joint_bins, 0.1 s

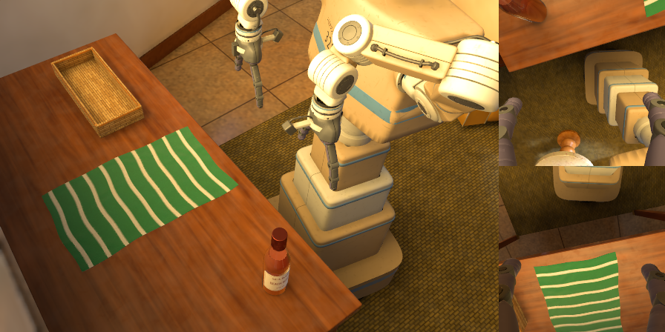R joints 135 -6 -108 86 -70 45 93, 346 -30 258, 0 0 -100, 0 100 0, 126, tips 0 -74 146, 0 74 147. L joints 153 36 -123 122 -71 44 -101, 308 271 280, 0 0 -100, 0 -100 0, 126, tips 0 75 146, 0 -74 147. Torso joints 521. Base. Camera 685 809 1059, -24 -58 -78, -93 37 0

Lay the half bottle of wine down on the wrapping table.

128 128 128 128 128 128 128 255 128 128 128 128 128 128 128 128 128 128 128 128 128 255 128 128 128 128 128 128 128 136 123 138
